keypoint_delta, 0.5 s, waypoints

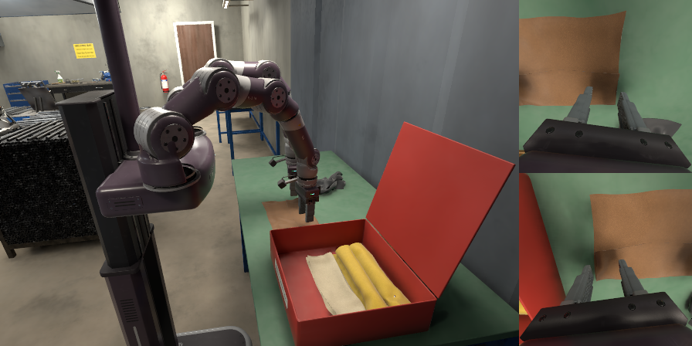R 144 565 909, 0 100 1, -28 -1 96, 47. L 119 565 1108, 0 100 0, 4 0 100, 47. Base. Camera 631, -2 40 92, 100 4 0

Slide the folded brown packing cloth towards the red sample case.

R458497503531499520464499475 L458497488539499485463499513 B500500500
